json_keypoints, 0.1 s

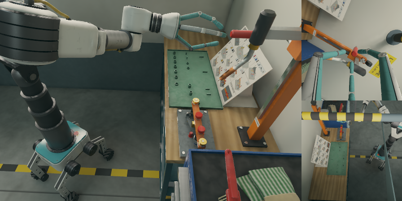R 321 -775 1254, 46 -88 -14, 5 -14 99, 46, tips 0 -30 199, 26 14 199, -25 15 199. Base. Camera -336 -889 1583, 60 34 -72, 51 -86 2
{"arm": {"points": [266.3, -670.1, 1271.0, 319.4, -770.9, 1220.9, 322.5, -780.1, 1286.4], "thumb": [0.0, -29.7, 198.9], "index": [25.5, 14.5, 199.1], "middle": [-25.4, 14.7, 199.4]}, "base": [0.0, 0.0, 0.000]}

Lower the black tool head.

{"arm": {"points": [269.0, -675.5, 1274.9, 324.4, -778.1, 1231.6, 327.3, -783.1, 1297.2], "thumb": [0.0, -29.5, 198.9], "index": [25.8, 14.0, 199.1], "middle": [-25.6, 14.7, 199.4]}}
